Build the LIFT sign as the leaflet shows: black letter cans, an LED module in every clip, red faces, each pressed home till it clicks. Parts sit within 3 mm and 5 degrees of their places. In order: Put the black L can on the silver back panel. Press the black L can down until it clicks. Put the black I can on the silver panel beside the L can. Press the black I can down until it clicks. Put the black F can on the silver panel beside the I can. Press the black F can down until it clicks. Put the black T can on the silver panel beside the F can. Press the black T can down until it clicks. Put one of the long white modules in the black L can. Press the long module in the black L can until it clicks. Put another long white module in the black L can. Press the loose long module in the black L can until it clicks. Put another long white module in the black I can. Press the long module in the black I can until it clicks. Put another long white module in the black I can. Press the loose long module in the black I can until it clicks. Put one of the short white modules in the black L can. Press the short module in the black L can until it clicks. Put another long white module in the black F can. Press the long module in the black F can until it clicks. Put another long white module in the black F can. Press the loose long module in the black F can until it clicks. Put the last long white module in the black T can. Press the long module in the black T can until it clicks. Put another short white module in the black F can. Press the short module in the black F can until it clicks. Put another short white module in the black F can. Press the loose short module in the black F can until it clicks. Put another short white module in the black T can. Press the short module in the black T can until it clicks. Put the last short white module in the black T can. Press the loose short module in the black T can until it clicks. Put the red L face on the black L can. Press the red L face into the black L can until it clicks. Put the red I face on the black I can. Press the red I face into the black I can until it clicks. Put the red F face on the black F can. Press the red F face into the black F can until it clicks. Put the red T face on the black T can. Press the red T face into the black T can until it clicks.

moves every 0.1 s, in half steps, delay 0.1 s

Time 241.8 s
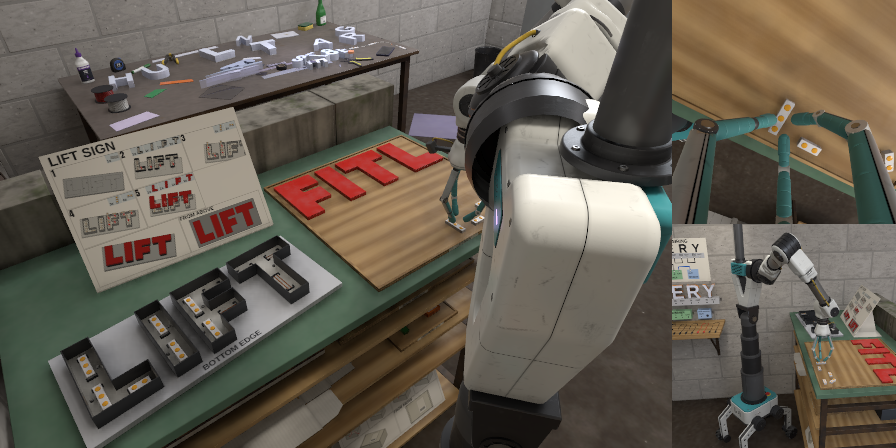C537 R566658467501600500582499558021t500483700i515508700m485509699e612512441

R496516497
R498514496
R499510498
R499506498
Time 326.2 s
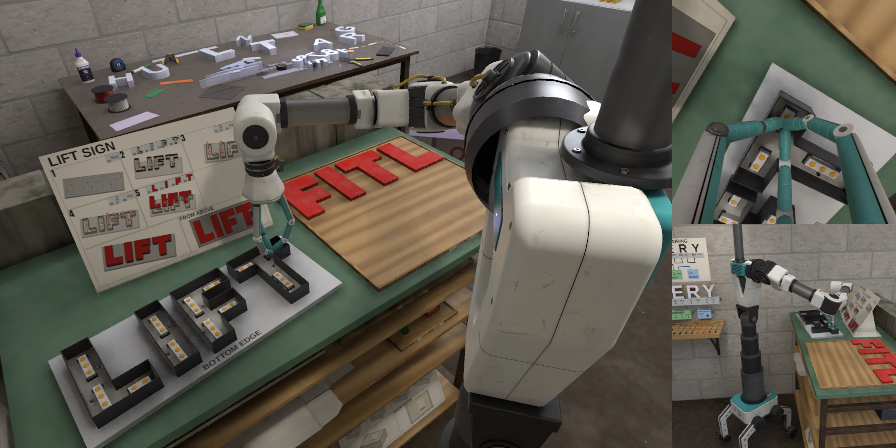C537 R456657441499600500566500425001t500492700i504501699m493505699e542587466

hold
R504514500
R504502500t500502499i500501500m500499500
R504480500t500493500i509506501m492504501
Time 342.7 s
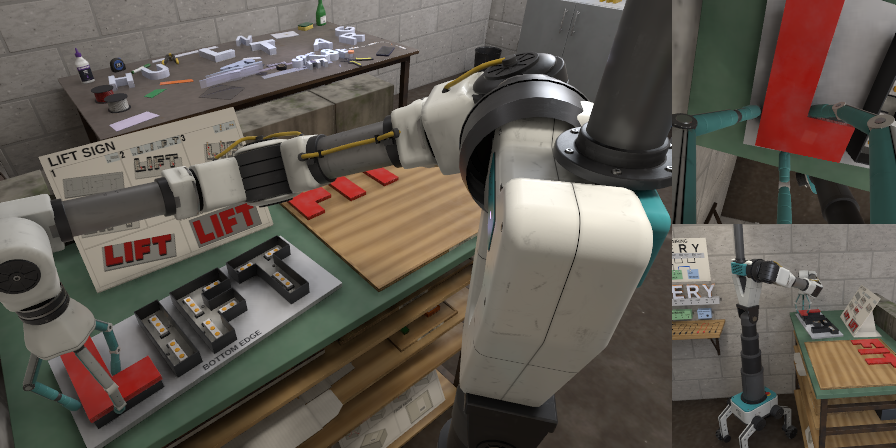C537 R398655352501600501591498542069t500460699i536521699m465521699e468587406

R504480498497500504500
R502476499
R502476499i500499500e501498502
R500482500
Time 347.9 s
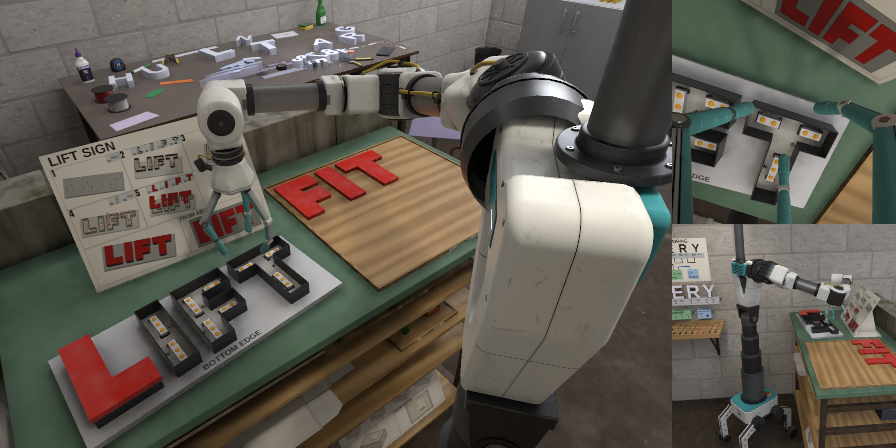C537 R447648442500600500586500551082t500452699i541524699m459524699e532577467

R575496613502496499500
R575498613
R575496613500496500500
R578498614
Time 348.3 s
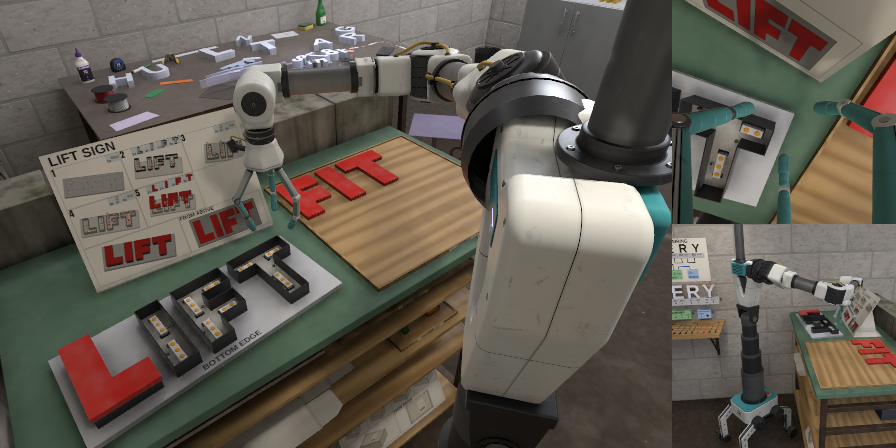C537 R459648462500600500585500553082t500452699i541524699m459524699e548570471

R578496614500496500500
R575496613
R575496613500496500500
R575496613
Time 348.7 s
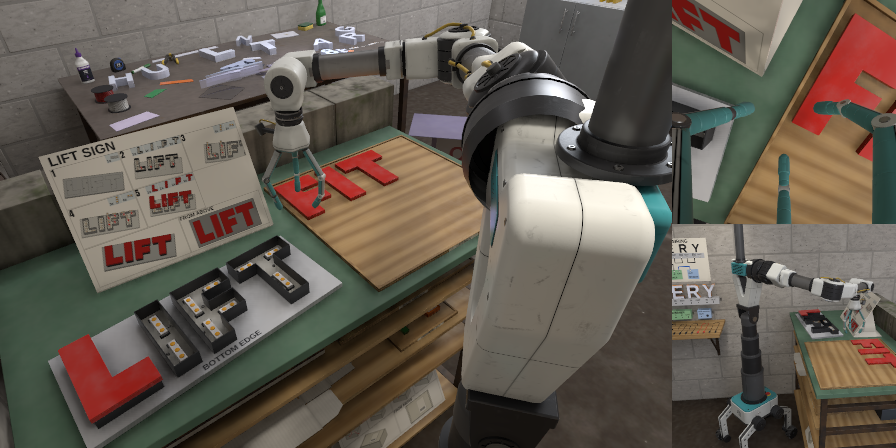C537 R472648482500600500584500555082t500452699i541524699m459524699e560562472

R578498614502496499500
R577498612
R577498612502496499500
R573502609
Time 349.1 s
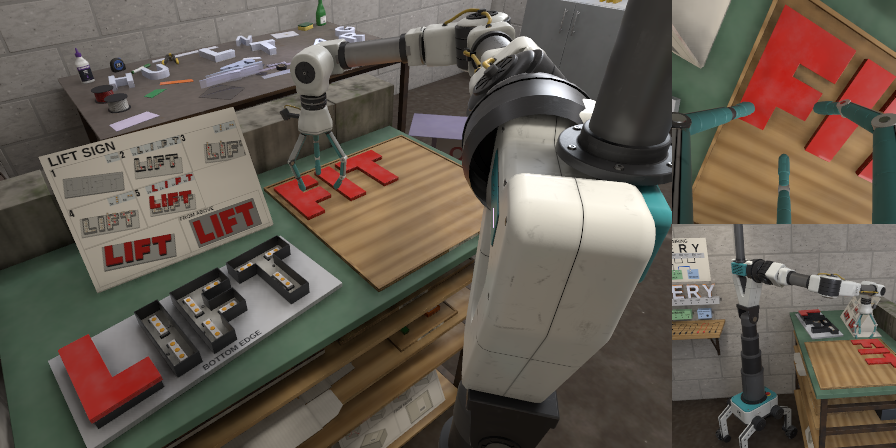C537 R485648502500600500583500556082t500452699i541524699m459524699e568556472

R570510604501496502500
R560524587
R547534564
R527536538
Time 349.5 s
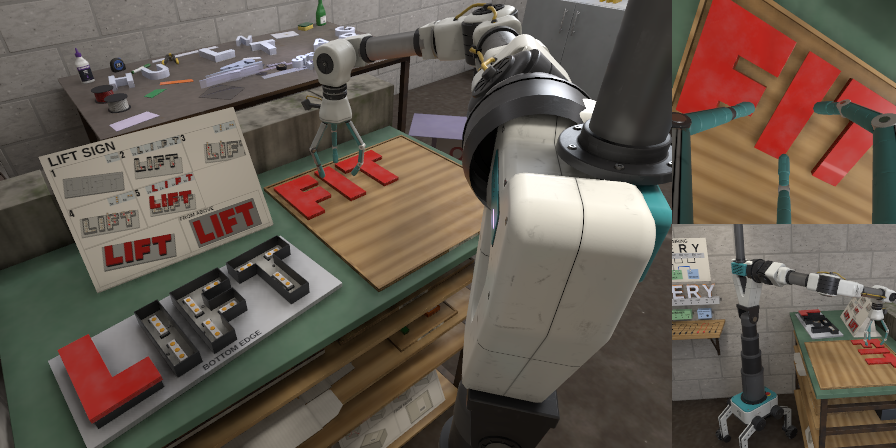C537 R496652518500600499582501558082t500452699i541524699m459524699e569555471

R515530517
R504516503
R503504496502500499500
hold
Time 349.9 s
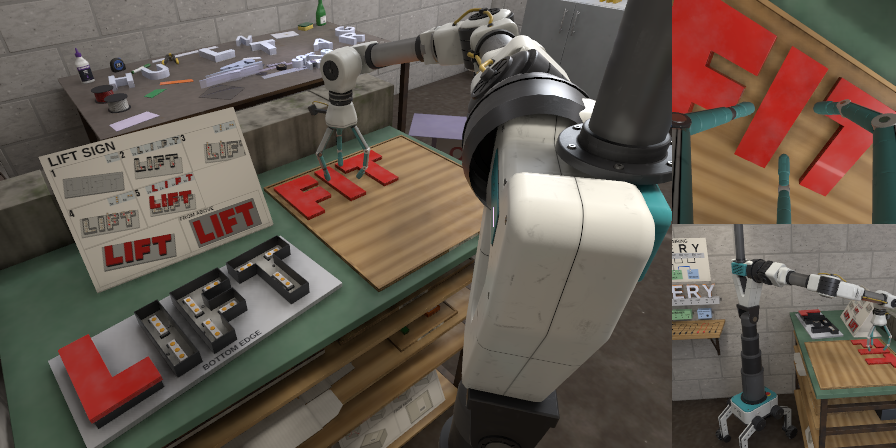C537 R497656521500600500582500558082t500452699i541524699m459524699e569557471

hold
R501496497
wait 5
R501504497
R501510497
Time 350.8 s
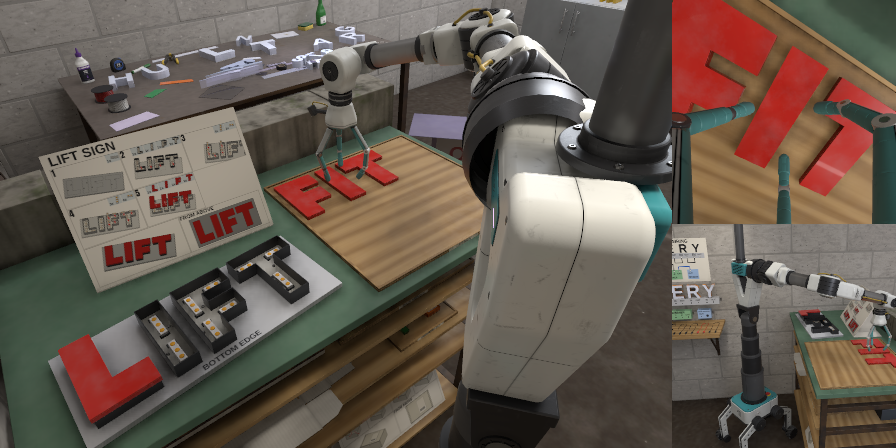C537 R497656521500600500582500558082t500452699i541524699m459524699e569557471

R501520497
R501522497
R500522496
R500518496
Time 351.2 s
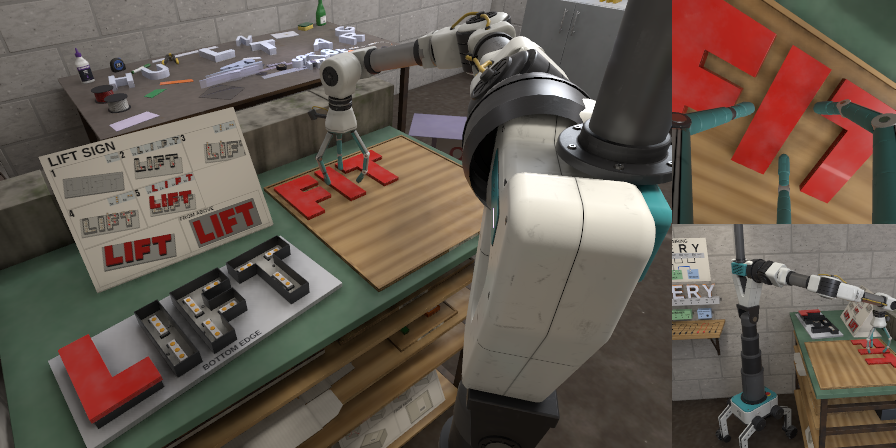C537 R497660521500600500582500558082t500452699i541524699m459524699e568559472

R500512496
R501506497
hold
hold
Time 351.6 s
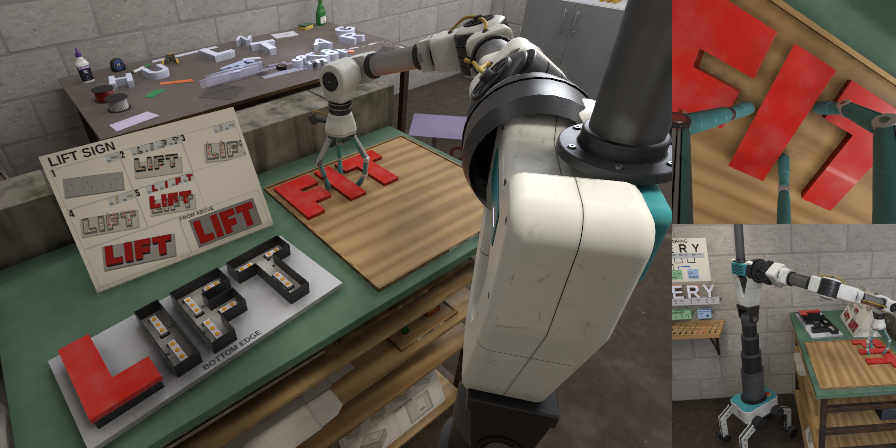C537 R497662521500600500582500558082t500452699i541524699m459524699e567560472

hold
R503496496t500506500i495497500m505497500
Rt500511500i490494500m510494500
Rt500512500i490494500m510494500
Rt500499500i490494500m499500500
Rt500505499i496496499m505496499
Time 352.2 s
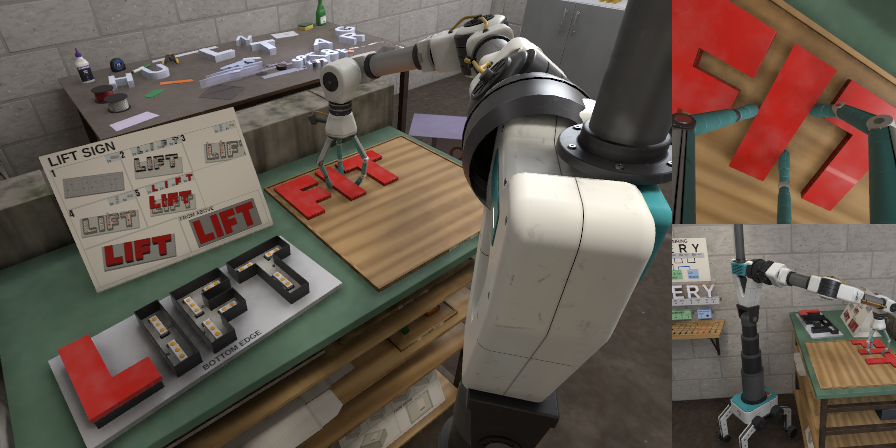C537 R497662521500600500582500558069t500459700i535521700m465521700e567559472

Rt500511498i491492498m512491498
Rt500517497i485490496m518490496
Rm514491496
R501494497t500518497i484488496m512490497
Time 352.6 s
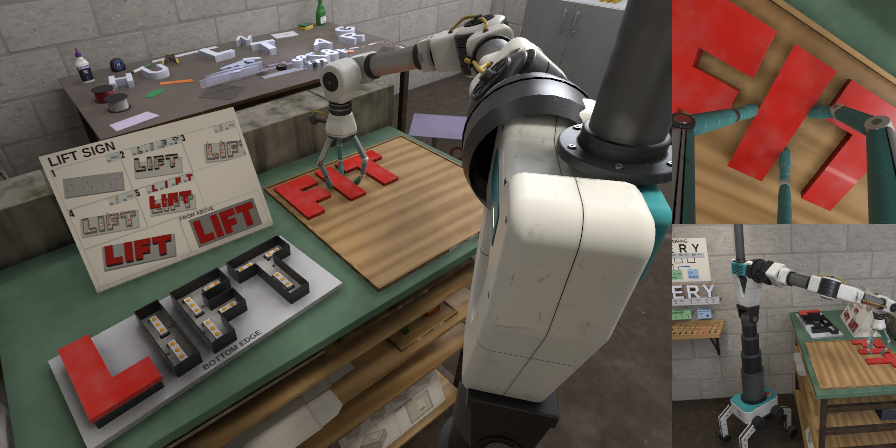C537 R497662521500600500582500558061t500459699i530521699m472519698e567559472

R501492497t500517497i490488497m507488498
R501486497i492487498
R501480497i493487497m506487498
R501476497
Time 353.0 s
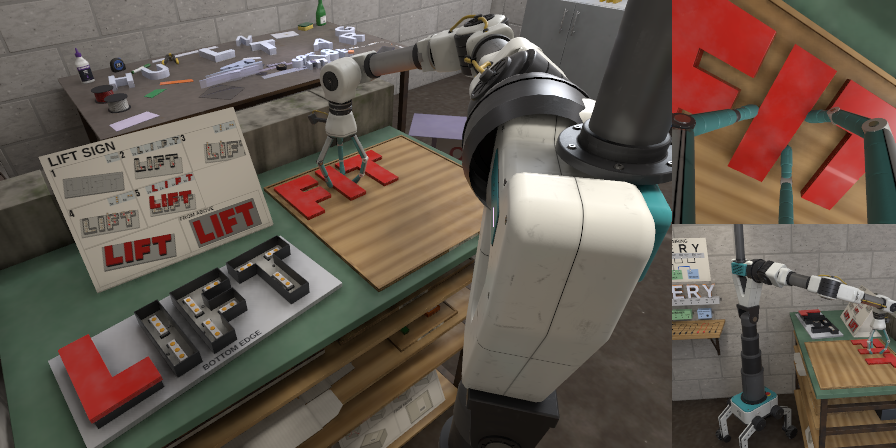C537 R497661521500600500582500558058t500459699i526520698m473519698e567559472

R501476497i494486498m506487498
R500482496
R500488496
Ri495486497m505487498
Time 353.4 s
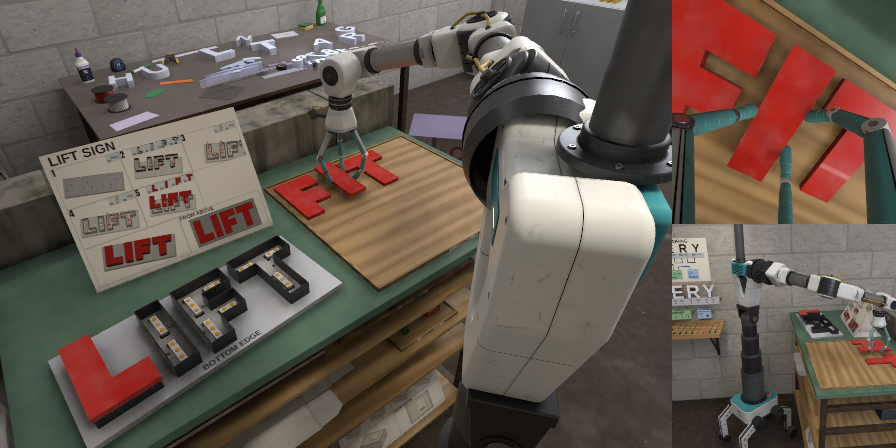C537 R497658521500600500582500558059t500458699i527519699m473519698e568558472

hold
Rm504487498
R503496496i496486498m503487498
R503492496
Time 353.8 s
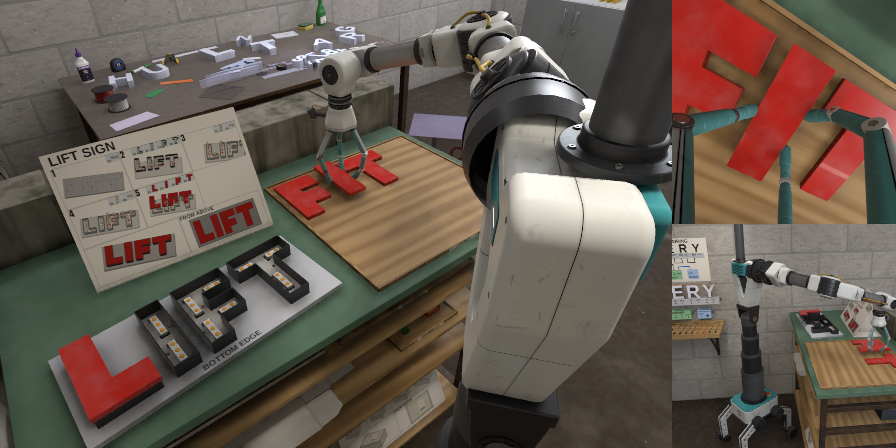C537 R497658521500600500582500558059t500457699i527518698m472518698e568558472

R502484495
R498470487
R494456474i497486498m502487498
R484450450500498500500
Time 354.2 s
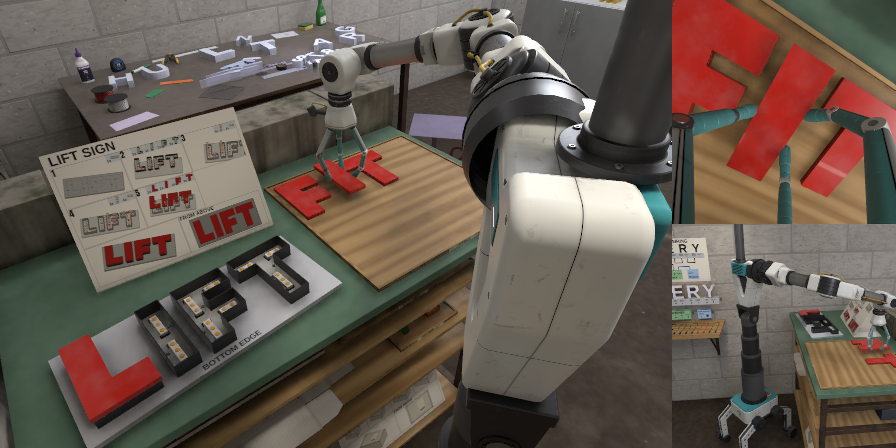C537 R497654520500600500582500558059t500457699i527518698m472518698e569556471

R475452421
R467464396
R462476381500498500500
R458486373
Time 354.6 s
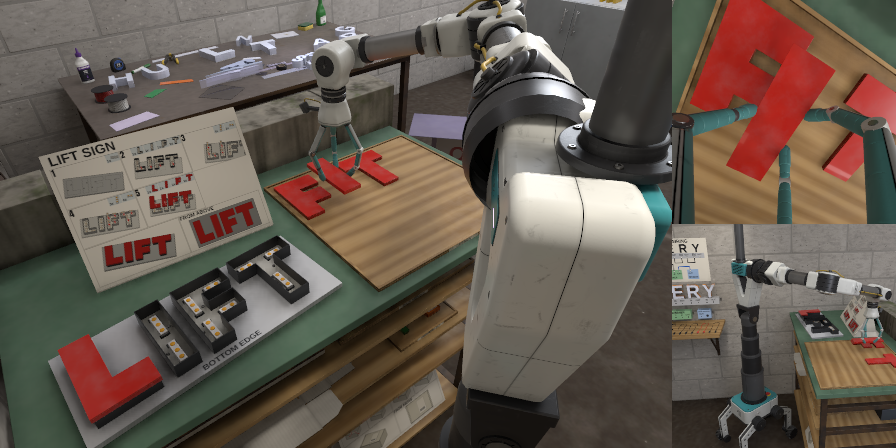C537 R492648504500600501581500559059t500457699i527518698m472517698e572552471

R456492373498496501500
R452496374
R449498376
R443498379499498498500
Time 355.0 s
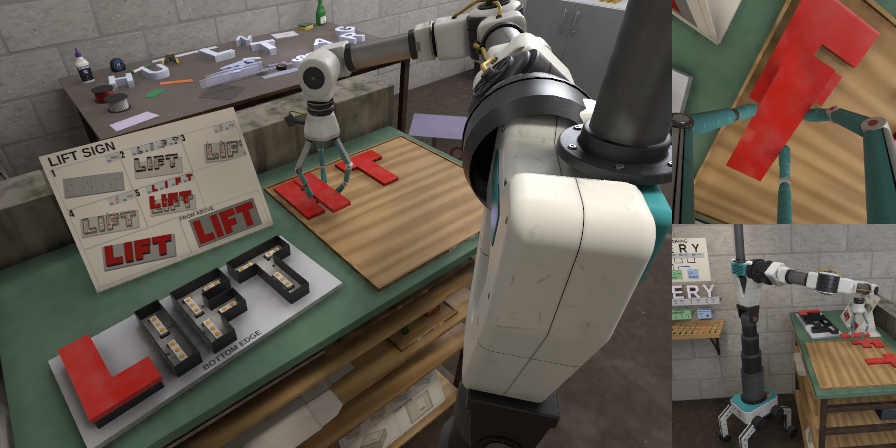C537 R484648483500600500580500560059t500457699i527518698m472517698e570554471

R439496379499496498500
R433498381
R431496385498496501500e434552501
R428496388
